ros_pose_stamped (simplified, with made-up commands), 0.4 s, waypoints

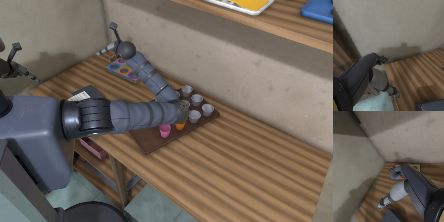R 578 -253 266, 45 76 -47, 81 -57 -14, 96, tips 15 -12 123, 21 106 124, 4 106 125, -13 107 122, -28 104 102. L 532 91 192, 37 -44 -82, -76 -65 1, 96, tips 15 12 123, 21 -106 124, 4 -106 125, -13 -107 122, -28 -104 102. Base. Camera -431 -324 863, 68 -16 -71, -19 -98 3
right_pose: {position: {x: 0.5779, y: -0.2533, z: 0.2655}, orientation: {x: -0.776, y: -0.363, z: -0.426, w: 0.290}}
right_gripper: {position: 0.0960}
right_thumb: {thumb_x: 0.0149, thumb_y: -0.0120, thumb_z: 0.1231}
right_index: {index_x: 0.0211, index_y: 0.1056, index_z: 0.1242}
right_middle: {middle_x: 0.0039, middle_y: 0.1063, middle_z: 0.1253}
right_ring: {ring_x: -0.0126, ring_y: 0.1067, ring_z: 0.1216}
right_little: {little_x: -0.0282, little_y: 0.1044, little_z: 0.1022}
left_pose: {position: {x: 0.5322, y: 0.0912, z: 0.1925}, orientation: {x: 0.866, y: -0.400, z: 0.271, w: 0.129}}
left_gripper: {position: 0.0960}
left_thumb: {thumb_x: 0.0150, thumb_y: 0.0120, thumb_z: 0.1231}
left_index: {index_x: 0.0211, index_y: -0.1057, index_z: 0.1242}
left_middle: {middle_x: 0.0040, middle_y: -0.1062, middle_z: 0.1253}
left_ring: {ring_x: -0.0126, ring_y: -0.1069, ring_z: 0.1215}
left_little: {little_x: -0.0282, little_y: -0.1044, little_z: 0.1022}
base: {forward: 0.0000, left: 0.0000, turn_left: 0.000}

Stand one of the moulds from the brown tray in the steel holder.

right_pose: {position: {x: 0.5749, y: -0.2544, z: 0.2676}, orientation: {x: -0.776, y: -0.363, z: -0.427, w: 0.289}}
left_pose: {position: {x: 0.5298, y: 0.0911, z: 0.1939}, orientation: {x: 0.866, y: -0.400, z: 0.272, w: 0.128}}
base: {forward: -0.0006, left: 0.0000, turn_left: -0.072}
